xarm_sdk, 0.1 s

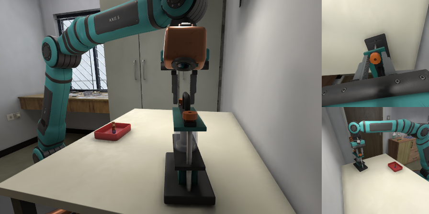R 861 -154 1017, -1 0 -100, 97 25 -1, 31. Camera 961 -565 1090, -36 91 -22, 93 36 -2
arm.set_servo_cartesian([861.1, -154.1, 1017.1, -179.7, -0.1, 104.6])
arm.set_gripper_position(236)

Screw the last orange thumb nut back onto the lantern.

arm.set_servo_cartesian([861.2, -153.7, 1017.1, -180.0, 0.2, 141.1])
